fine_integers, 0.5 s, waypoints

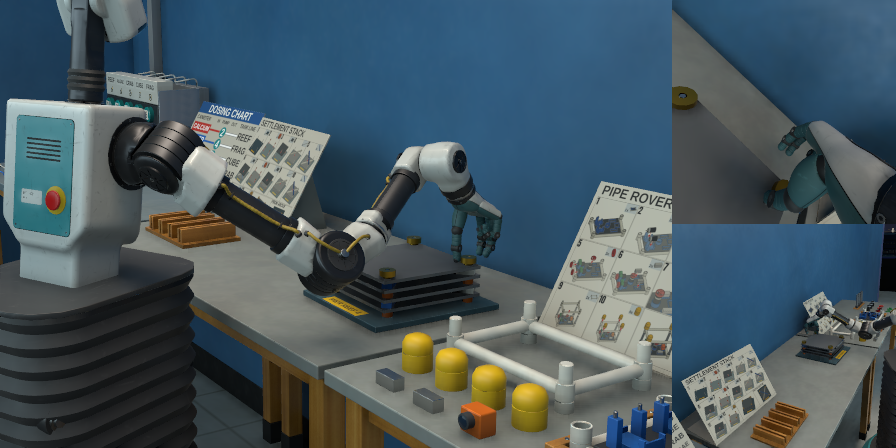R 576 -504 108, 0 0 -100, 95 -30 0, 59, tips 16 5 124, 24 79 126, 6 79 125, -10 40 66, -22 39 59. Base. Camera -1243 -1319 615, 83 52 -22, 53 -85 0
57610,-50395,10772,-25266,-18603,29,5881,1569,484,12435,2422,7870,12581,636,7860,12540,-1022,3992,6603,-2155,3866,5930,0,0,0

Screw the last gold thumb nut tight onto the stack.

58126,-54073,10768,-25301,-18605,15,4490,1582,1908,12441,2424,7915,12565,634,7888,12526,-1032,4013,6551,-2127,3858,5921,31,-5,1
